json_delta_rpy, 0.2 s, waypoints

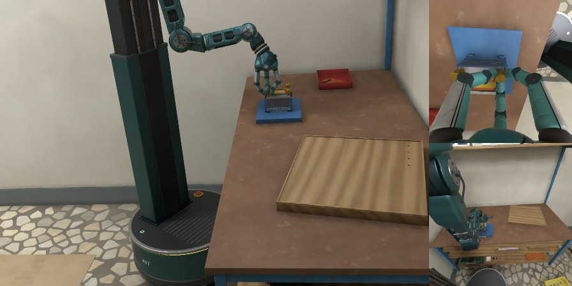R 384 204 112, 0 0 -100, -99 -11 0, 14, tips 0 -16 153, 13 8 152, -12 7 152. Base. Camera 1497 -1322 774, -62 66 -42, 76 65 -10

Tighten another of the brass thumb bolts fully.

{"arm": {"position": {"x": 0.0, "y": 0.1, "z": -0.1}, "rotation": {"roll": 0.0, "pitch": 0.0, "yaw": -24.0}, "grip": 0.00, "thumb": {"thumb_x": 0.0, "thumb_y": 17.0, "thumb_z": -9.0}, "index": {"index_x": -19.0, "index_y": -12.0, "index_z": -13.0}, "middle": {"middle_x": 18.0, "middle_y": -11.0, "middle_z": -13.0}}, "base": {"forward": 0.1, "left": 0.0, "turn_left": 0.0}}
